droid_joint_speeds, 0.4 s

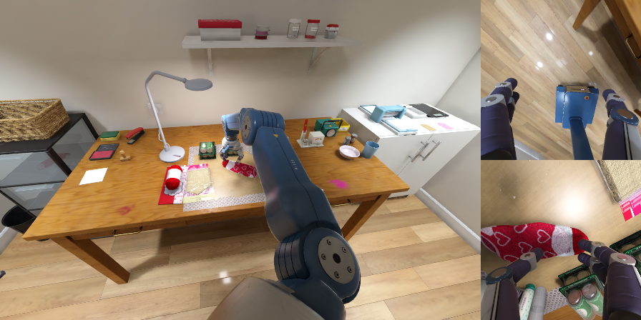R joints 111 43 46 -17 -55 -46, 577 -625 55, 7 -7 -100, 97 23 5, 53, tips 0 -36 145, 12 34 146, -12 34 146. L joints 130 0 65 0 -64 90, 659 225 197, 0 0 -100, 0 -100 0, 126, tips 0 75 145, 12 -74 147, -12 -74 147. Torso joints 658. Camera 127 -69 678, 43 -61 -66, -81 -59 2

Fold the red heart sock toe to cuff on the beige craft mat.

[-0.18, -0.01, -0.15, 0.24, -0.04, -0.16, 0.58, 0.000, 0.000, 0.000, 0.000, 0.000, 0.000, 0.000, 0.000, 0.000, 0.00, 0.00, 0.00, 0.00, 0.00, 0.00, 0.00, 0.000, 0.000, 0.000, 0.000, 0.000, 0.000, 0.000, 0.000, 0.000, 0.000]
